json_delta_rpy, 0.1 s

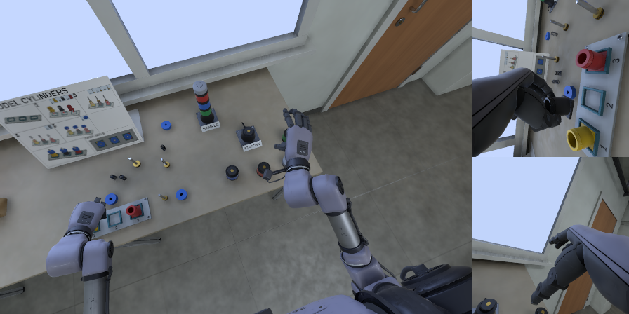R 457 -266 1124, 72 -12 -68, 57 -46 68, 96, tips 15 -12 123, 26 105 124, 5 106 125, -16 106 122, -40 102 103. L 449 430 954, 33 49 -81, -84 55 0, 31, tips 15 -22 124, 22 -68 126, 5 -67 125, -12 -43 56, -28 -40 51. Base. Camera 213 -19 1685, 34 -12 -93, -34 -94 0

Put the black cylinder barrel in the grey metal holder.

{"left": {"position": {"x": -3.6, "y": -3.5, "z": -11.3}, "rotation": {"roll": 0.0, "pitch": 0.0, "yaw": 0.4}, "grip": 0.16}}
